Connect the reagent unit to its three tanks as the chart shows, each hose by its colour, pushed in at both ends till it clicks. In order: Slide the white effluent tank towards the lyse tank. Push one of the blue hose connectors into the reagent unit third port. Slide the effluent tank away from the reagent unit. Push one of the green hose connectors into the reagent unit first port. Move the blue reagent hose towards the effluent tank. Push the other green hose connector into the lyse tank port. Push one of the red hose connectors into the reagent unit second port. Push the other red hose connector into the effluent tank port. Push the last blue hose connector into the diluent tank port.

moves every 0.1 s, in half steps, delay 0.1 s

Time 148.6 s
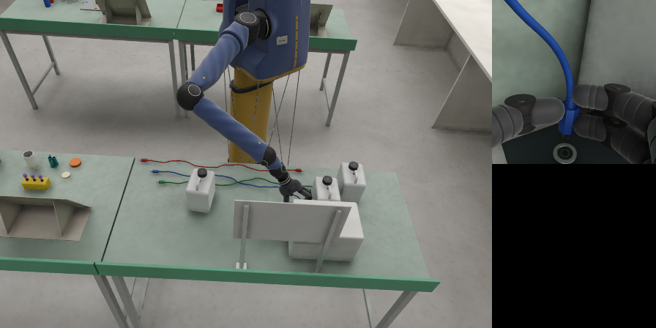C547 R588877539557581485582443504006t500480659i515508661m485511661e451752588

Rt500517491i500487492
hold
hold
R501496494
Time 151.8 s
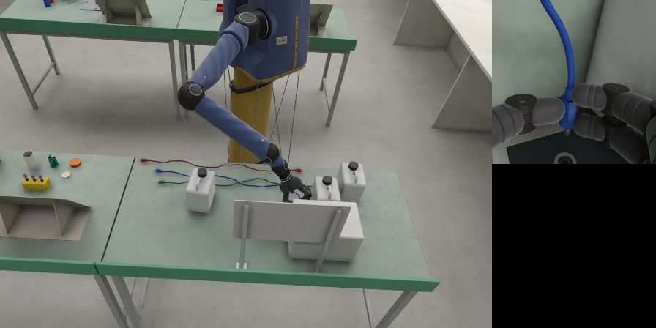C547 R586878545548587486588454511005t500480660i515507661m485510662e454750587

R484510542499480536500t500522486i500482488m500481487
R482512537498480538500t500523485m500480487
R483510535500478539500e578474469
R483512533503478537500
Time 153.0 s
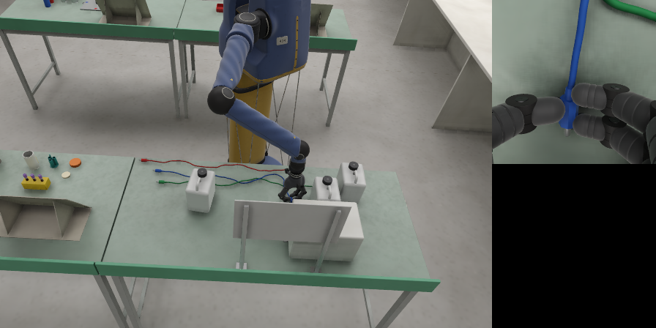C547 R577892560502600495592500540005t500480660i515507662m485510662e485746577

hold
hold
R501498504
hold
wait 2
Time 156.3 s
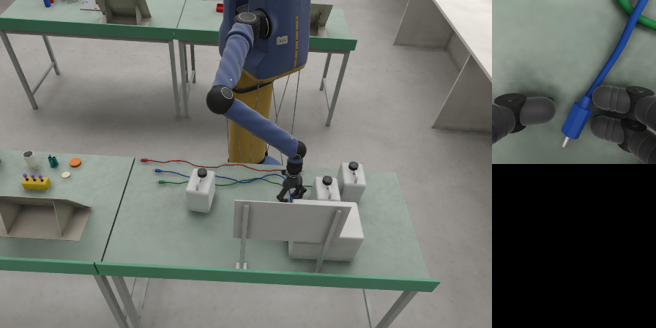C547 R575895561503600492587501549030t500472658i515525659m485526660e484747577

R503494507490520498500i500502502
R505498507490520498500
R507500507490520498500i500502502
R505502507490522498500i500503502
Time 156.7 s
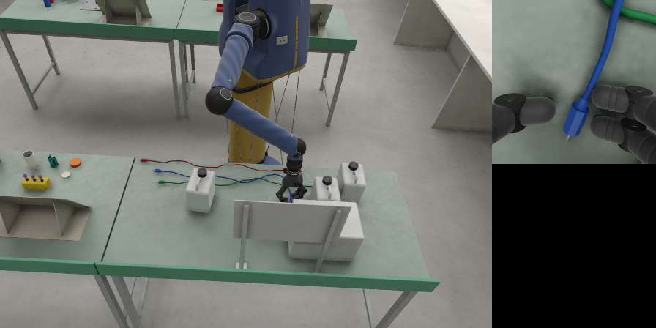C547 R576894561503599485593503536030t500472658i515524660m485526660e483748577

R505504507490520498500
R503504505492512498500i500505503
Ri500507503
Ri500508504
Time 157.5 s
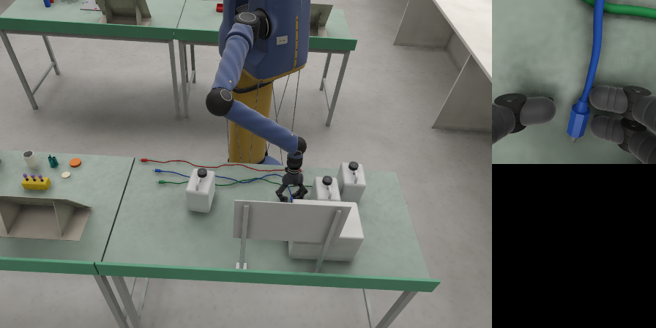C547 R576894561503598480597503525029t500472658i515523658m485526660e484749577

R506504499514498503500i500511505
R504506499512498502500i500510505
Ri500510506
R502506500502500500500
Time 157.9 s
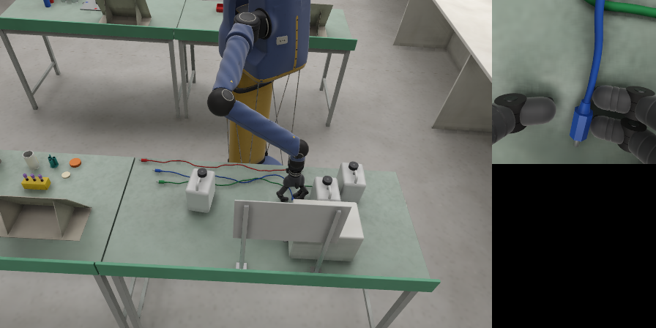C547 R577895561502599489596501527031t500472658i515525659m485526660e485749577

hold
R502504502
Rt500503500i500505505m500497500
R502504500t500505500i500498502m500495500
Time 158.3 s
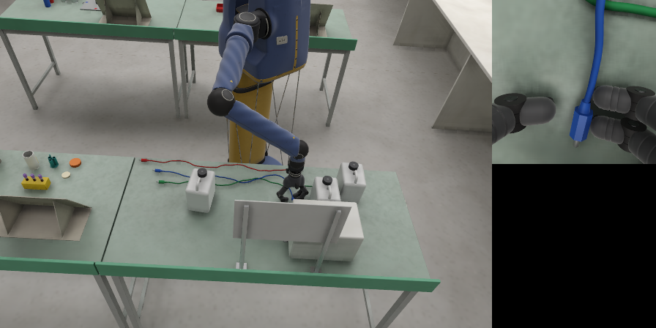C547 R577895561502599490596501527031t500472658i515526659m485526660e485749577

R503504496i500497501m500495500e511500498
R501504494t500503500i500496501m500495500
Rt500503501i500497502m500495500
Rt500503500i500497502m500495500
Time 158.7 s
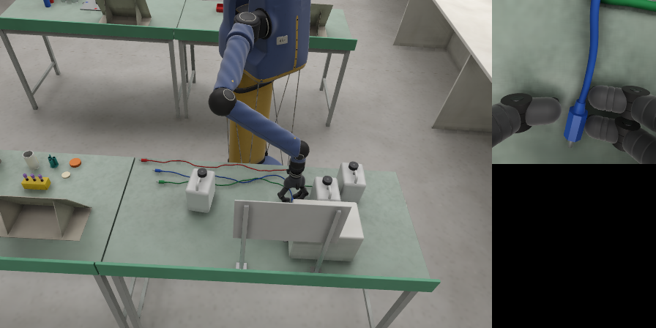C547 R578895560502599490596501527019t500478658i515520658m485519660e486749577

Rt500503500i500497502m500495500
Rt500503500i500497502m500495500
Rt500503500i500497502m500495500
Rt500499500i500497502m500500499
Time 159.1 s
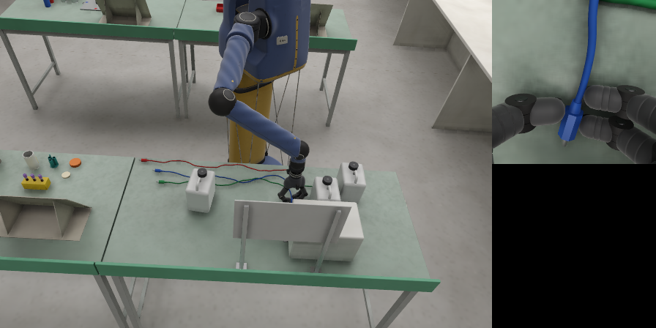C547 R577895560502599490596501527013t500481659i515517659m485515661e486749577

Ri500497501m500501499
Ri500496501
hold
Ri500497501
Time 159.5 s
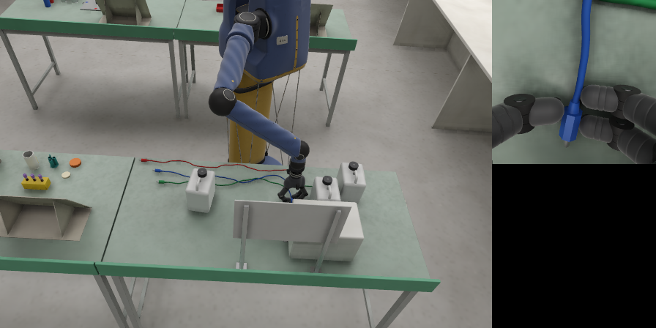C547 R577895560502599490596501527013t500480658i515514659m485516660e486749577

Ri500497501
hold
Ri500497501
Ri500497501
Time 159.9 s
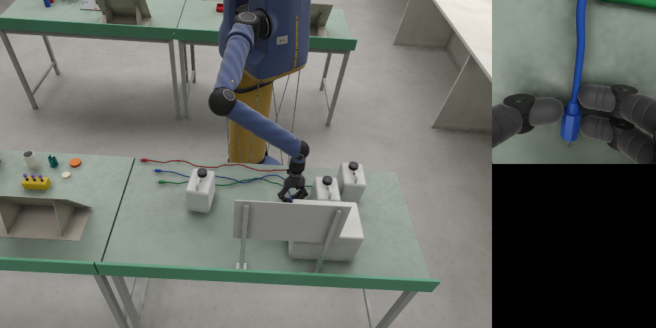C547 R577895560502599490596501527012t500479658i515512659m485516660e486749577

Ri500497501
Ri500497501
Rt500507497i500497499m500495498
Rt500514493i500492496m500489495
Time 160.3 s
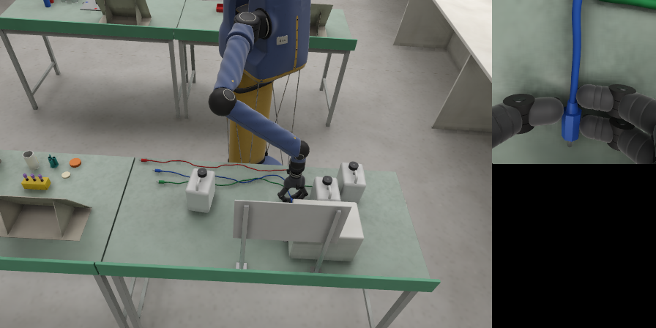C547 R577895560502599490596501527012t500479658i515511659m485516660e486749577

Rt500521488i500486492m500484491
Rm500484491
hold
Rt500517490i500487494m500483491
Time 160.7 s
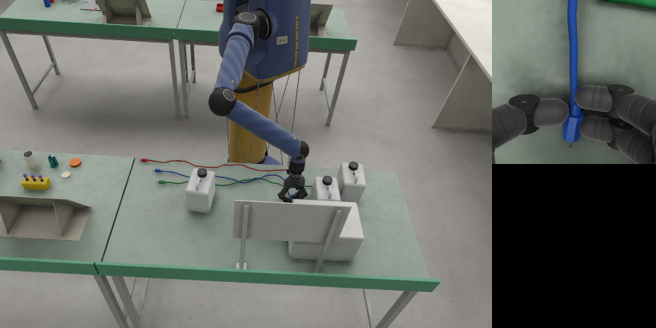C547 R577895560502599490596501527006t500484657i515509657m485515660e486749577

hold
R499488504
R499468504
R500438502499502496500m500483492
R500410500498504489500t500514492i500490495m500486493e445460509
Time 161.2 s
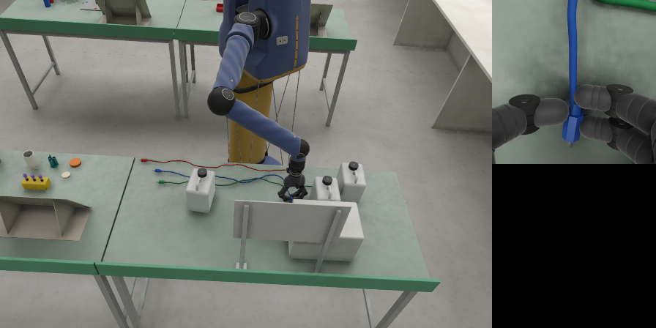C547 R577892560502599489596501527006t500484657i515509658m485515660e485748577

R495410495498506477500t500514493m500486493e415456520
R495432485499510463500t500516491i500488494m500484492e383476534
R492458478500514451500t500519489i500486492m500482490e362506550
R493474472501514445500
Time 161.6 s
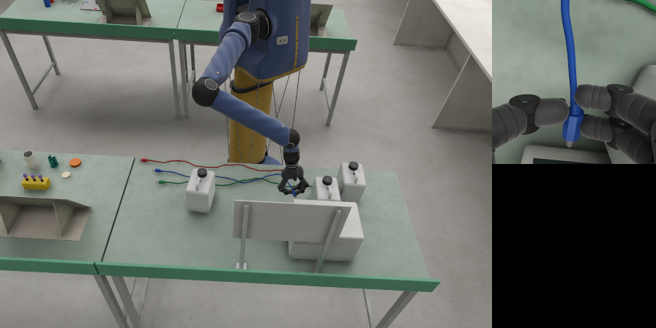C547 R577876558520597488596483521006t500484657i515510659m485516661e468740581

R493484472503514442500i500485492m500481490
R496486469504514438500
R498490467504512438500
R503496462506512438500
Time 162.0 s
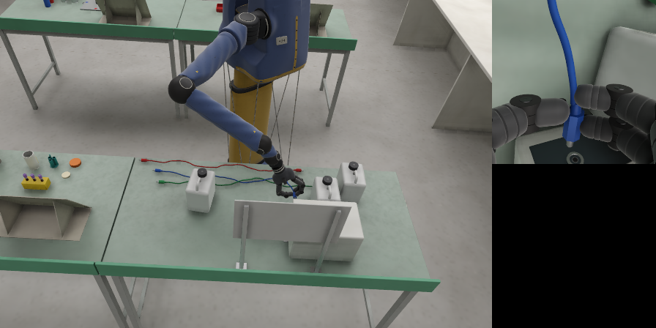C547 R578873551555582487583446510005t500485658i515509659m485516661e443746592

R514506460507510442500e475544522
R529520455505506456500
R541530457501502474500
R543530468501502486500
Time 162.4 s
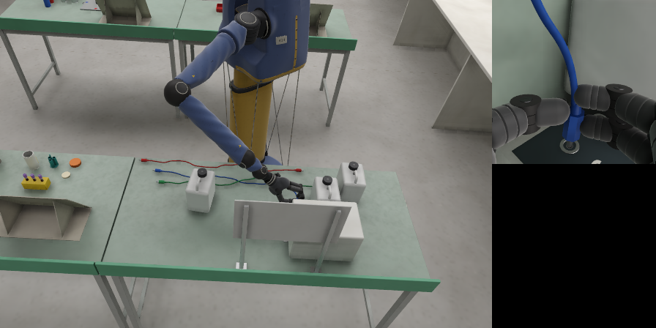C547 R583874542578561487561421502005t500485658i515509659m485516661e437754596

R530522482499502494500
R514508493
Rt500516490i500487492m500483491
Rt500513493i500490494m500485493
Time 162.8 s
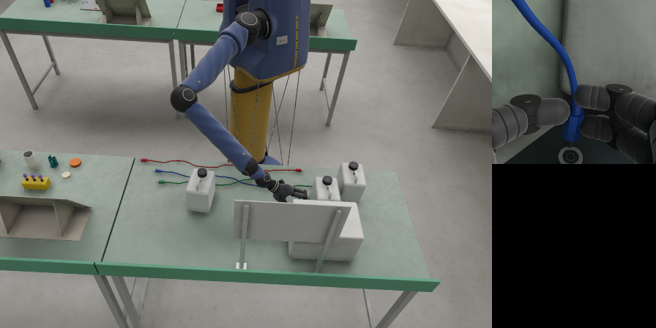C547 R588879538581557486558419502005t500485658i515509659m485516661e443759594

hold
hold
R503498496496496499500
R502496490494494501500
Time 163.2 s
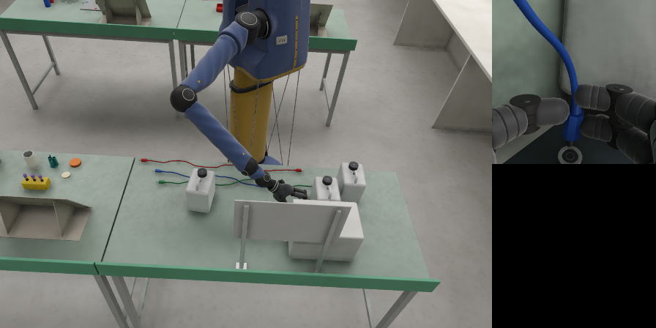C547 R588879538581557486558419503005t500484658i515509659m485516661e444760593

R500496490494496501500
R500496492
R499498496
R501496496
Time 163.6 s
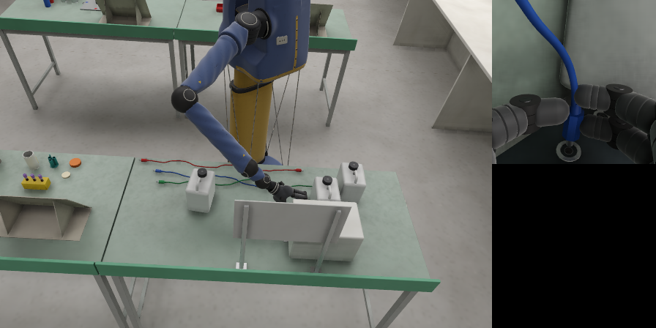C547 R588879536581557486558419506005t500484658i515509659m485516661e444760593

hold
hold
hold
hold
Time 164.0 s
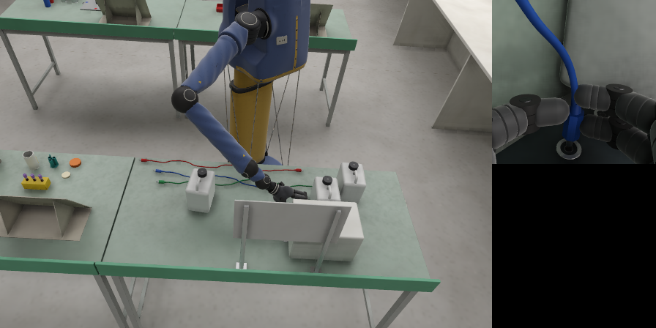C547 R588879535581557486558419506005t500484658i515509659m485516661e445760593

R500496502
R500494502
hold
hold
hold
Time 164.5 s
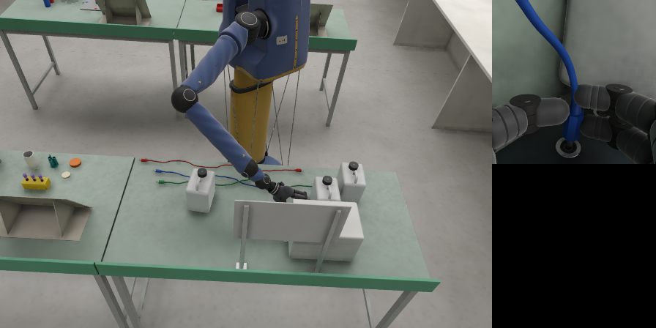C547 R588878535581557486558419506005t500484658i515509659m485516661e445759593

hold
hold
hold
hold
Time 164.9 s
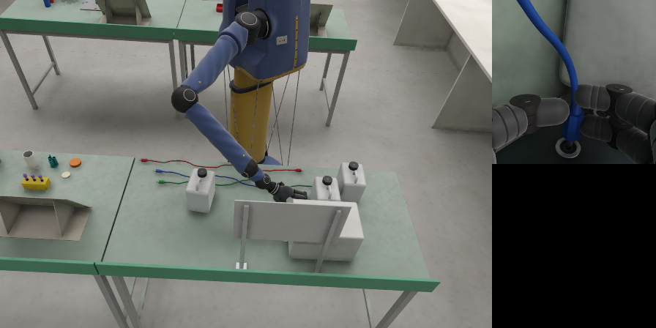C547 R588878535581557486558419506005t500484658i515509659m485516661e445760593

hold
hold
hold
hold
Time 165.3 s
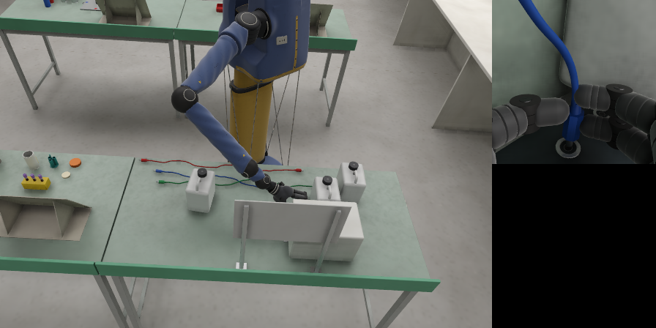C547 R588878535581557486558419506005t500484658i515509659m485516661e445760593

hold
hold
R498496502
R498496500
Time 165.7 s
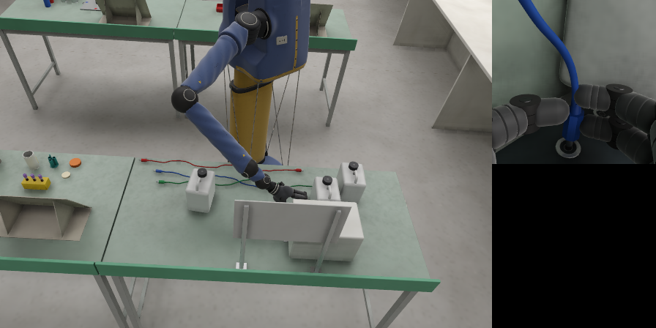C547 R588878535581557486558419506005t500484658i515509659m485516661e445760593

R499498496
R501498494
R500496490
R500496488
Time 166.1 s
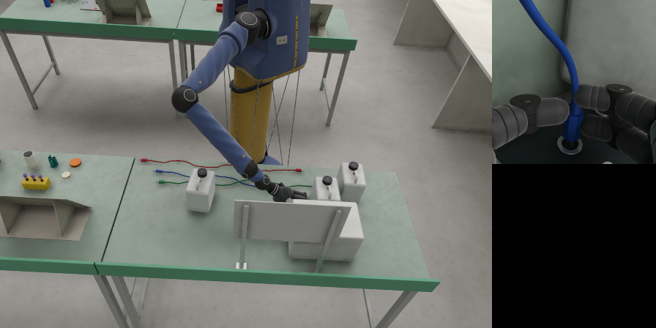C547 R588878534581557486558419506005t500484658i515509659m485516661e445760593

R501496486t500516491i500488493m500483491e514500493
R499496484t500517489i500487492m500482490
R500496482500502500500t500519488i500485491m500480489
R498496479
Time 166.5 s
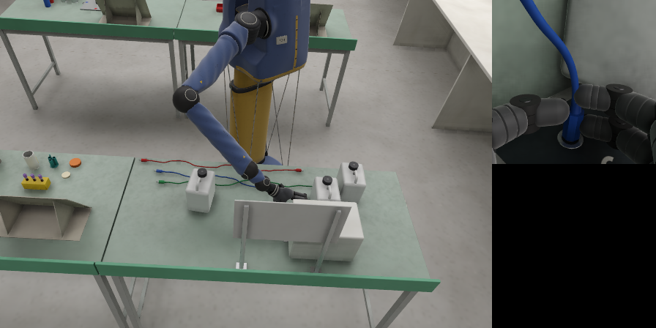C547 R588878532581557487558419506005t500484658i515509659m485516661e446759592

R498496479
R499498484
hold
R500496488
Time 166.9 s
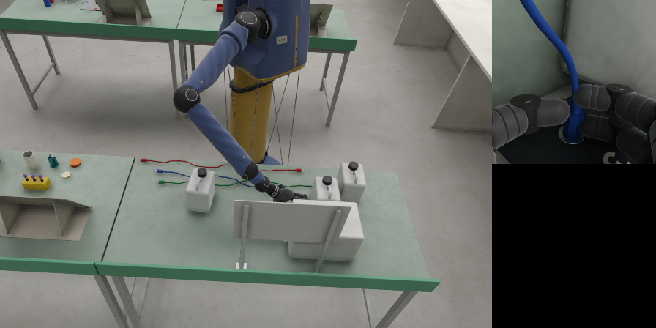C547 R588878531581557486558419506005t500485658i515509659m485516661e447760592

R500496492
R500496498
hold
hold
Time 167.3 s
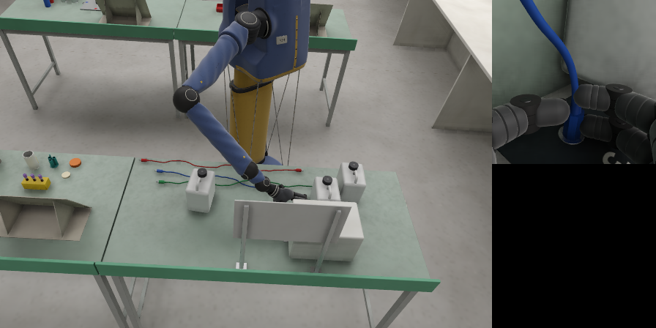C547 R588878531581557486558419506005t500485658i515509659m485516661e446760592

hold
R500496498
R500496500t500511498i500494500m500489498
R500496502t500482516i500526517m500520515
Rt500451519i500549520m500554517
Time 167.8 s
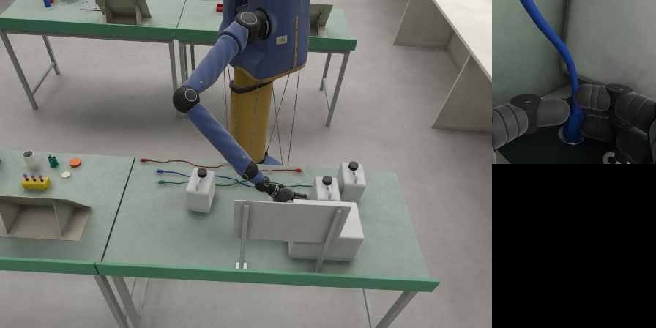C547 R587878531581557486558419506005t500484658i515509660m485516662e446759592

R504498503t500442515i500564514m500554513
R503496505t500456504i500555503m500538502
R487486512t500476498i500528497m500520498
R472476517t500482497i500519496
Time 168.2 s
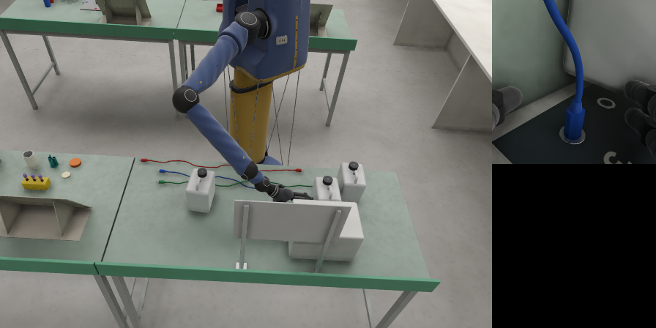C547 R587878531581557486558419506110t500435679i515566681m485569679e446759592

R450460525501500504500t500482496
R443440531502500509500t500486497i500501500
R462414535506500520500t500496499i500497501
R492402539508500532500t500503501i500496501m500501500
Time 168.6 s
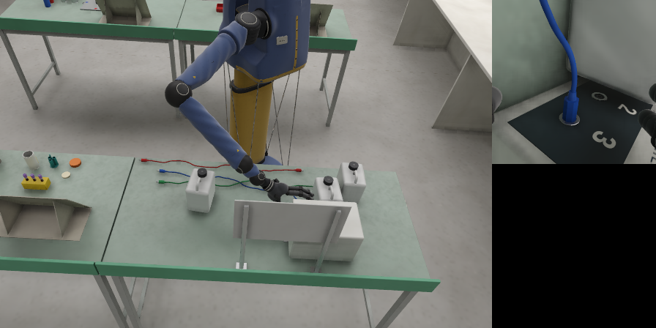C547 R577869536578560486561421505144t500414675i515583677m485579678e433751598

R520398541510500543500t500505501
R535404540511498549500
R549408538512498551500e589438440
R557416540512500551500
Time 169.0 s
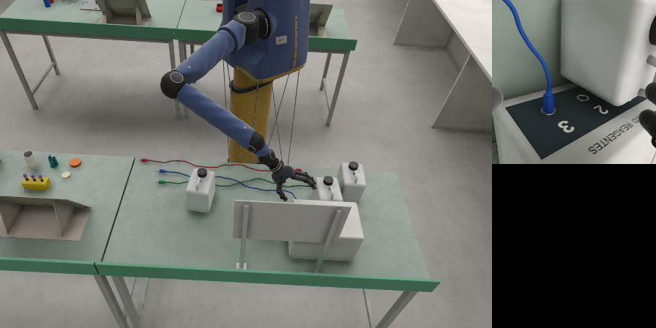C547 R581850544558581490581442501139t500418676i515580678m485580678e441739593

R564428539511500549500
R566442538509500547500e656436433
R568454538508500542500e660442442
R572460537506502540500e667446452
